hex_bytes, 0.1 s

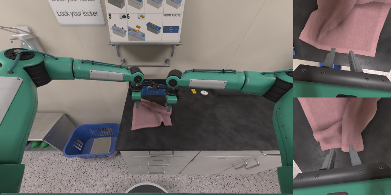R 133 455 419, -1 100 2, 0 -2 100, 36. L -56 450 446, 0 100 2, -1 2 -100, 36. Base. Head 0 41. Camera 537, 0 66 75, 100 0 0

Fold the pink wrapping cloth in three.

7F67A6824800800800ACB7E38C583E7F782081AAC2800800800800800
